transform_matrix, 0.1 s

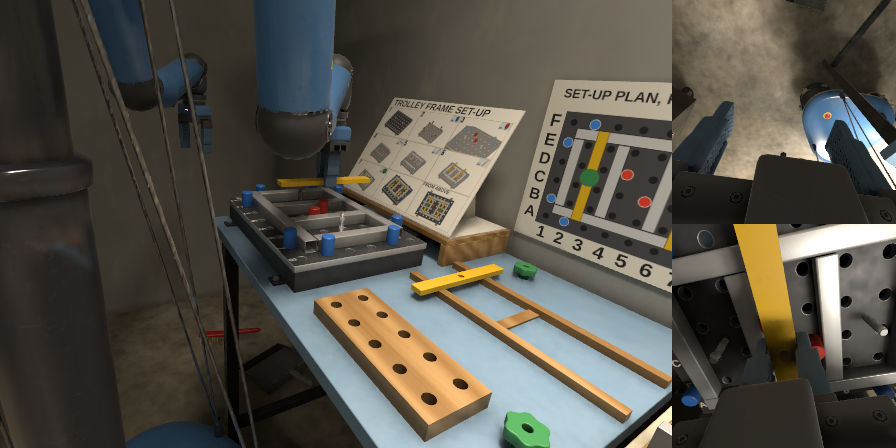R 411 -48 138, 0 0 -100, -41 -91 0, 25. L 433 464 132, 0 0 -100, 0 -100 0, 94. Base. Camera -244 -519 331, 78 52 -34, 58 -81 9
right matrix: 0.911 -0.411 0.001 0.411 -0.411 -0.911 -0.004 -0.048 0.002 0.004 -1.000 0.138; gripper: 0.025
left matrix: 1.000 0.000 -0.001 0.433 0.000 -1.000 0.001 0.464 -0.001 -0.001 -1.000 0.132; gripper: 0.094
base: 0.000 0.000 0.000

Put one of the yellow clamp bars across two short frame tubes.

right matrix: 0.912 -0.410 0.003 0.426 -0.410 -0.912 0.003 0.011 0.002 -0.004 -1.000 0.128; gripper: 0.014
left matrix: 1.000 0.000 0.000 0.433 0.000 -1.000 0.000 0.464 0.000 0.000 -1.000 0.132
